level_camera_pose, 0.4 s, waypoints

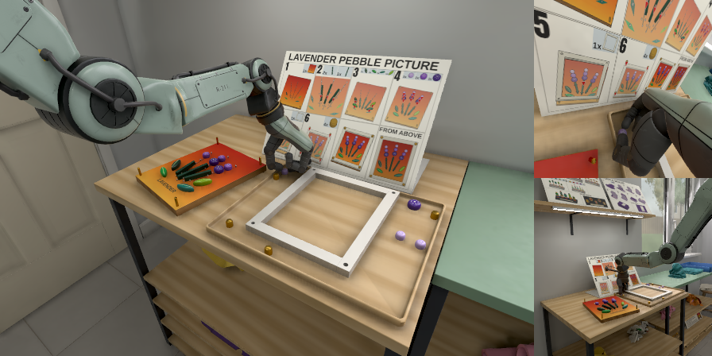R 24 407 689, -22 97 -2, 97 22 11, 3, tips 22 39 128, 24 70 130, 8 52 87, -13 48 77. Base. Camera 416, -3 52 85, 100 6 0
R506602422478597498597522511003t500500500i500500500m500500500r500500500 B500500500

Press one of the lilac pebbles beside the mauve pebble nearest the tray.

R506599422478597498597522511000t500503499i500496498m500500494r500501495
